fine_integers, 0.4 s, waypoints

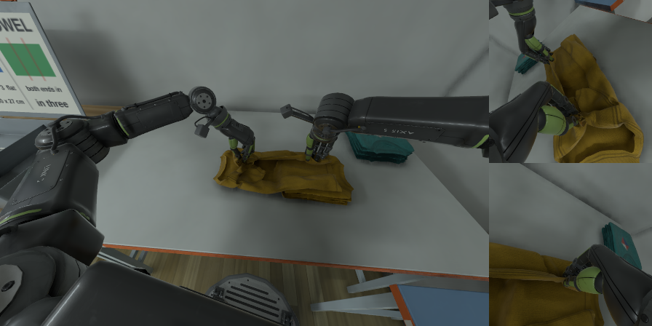R 530 -79 75, -10 1 -100, 97 -21 -10, 0, tips 14 43 125, 22 53 126, 4 53 126, -13 47 122, -27 49 109. L 476 135 62, 0 -1 -100, -21 98 -1, 0, tips 15 -40 125, 21 -52 126, 5 -51 126, -12 -47 121, -28 -49 109. Base. Camera 99 22 459, 65 18 -73, 27 -96 0
52959,-7936,7538,-23934,-19247,1062,0,1356,4308,12538,2198,5310,12618,397,5324,12649,-1265,4735,12195,-2710,4931,10934,47580,13517,6235,-3267,31232,-120,0,1471,-3971,12464,2140,-5232,12618,475,-5072,12587,-1247,-4698,12136,-2754,-4868,10927,0,0,0

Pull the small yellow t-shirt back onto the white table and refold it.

52833,-8126,6803,-24776,-19912,-235,0,1976,8255,10537,1861,3180,11567,500,4106,12031,-1264,4765,12193,-2717,4925,10934,46889,13564,4976,-2784,31305,-139,0,1938,-7490,10621,1897,-3081,11601,499,-4003,12025,-1243,-4706,12109,-2747,-4864,10927,-1,-4,-2
